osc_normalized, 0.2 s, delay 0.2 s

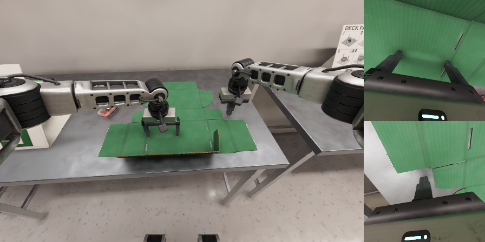R 576 -215 28, 0 -2 -100, -4 100 -2, 0. L 469 78 15, 1 0 -100, -3 100 0, 109. Base. Head 0 48. Camera 116 0 478, 67 0 -74, 0 -100 0

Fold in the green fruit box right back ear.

[-0.002, 0.029, -0.054, 0.000, 0.000, 0.000, 1.00, 0.000, 0.000, 0.000, 0.000, 0.000, 0.000, -1.00, 0.000, 0.000, 0.000, 0.000, 0.000]
